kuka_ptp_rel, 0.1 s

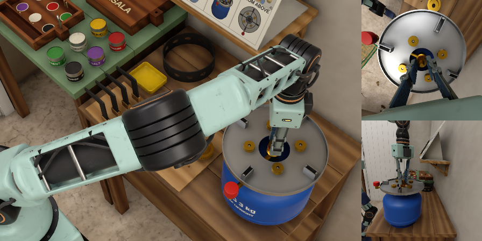R joints 54 52 52 85 -44 65 -124, 555 -205 244, 0 0 -100, 75 67 0, 26. Torso joints 390. Camera -5 -518 1214, 38 43 -82, 73 -68 -2

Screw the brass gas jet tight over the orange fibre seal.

PTP_REL {A1 -1.21, A2 -1.01, A3 -2.35, A4 -0.10, A5 2.12, A6 -0.87, A7 9.71}
GRIP(0.3)
